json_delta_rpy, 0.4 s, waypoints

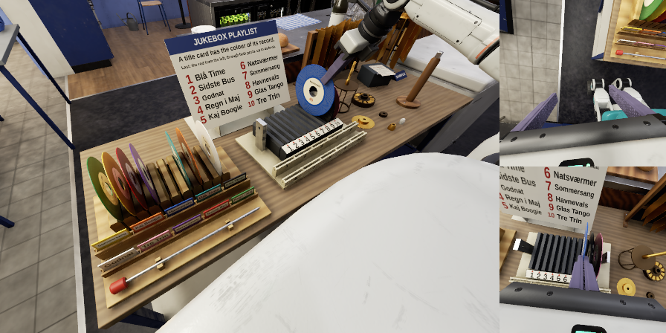R 454 -653 1000, 47 -4 -88, -10 -99 0, 1. L 270 280 1062, 0 0 -100, 12 -99 0, 128. Base. Head -41 49. Camera 129 -51 1303, 50 -43 -75, -65 -76 0

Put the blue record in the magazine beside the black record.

{"right": {"position": {"x": 0.2, "y": 0.1, "z": -37.8}, "rotation": {"roll": 0.0, "pitch": -0.1, "yaw": 0.0}, "grip": 0.00}, "left": {"position": {"x": -0.2, "y": 0.1, "z": 0.2}}, "head": {"pan": 0.0, "tilt": -0.1}}
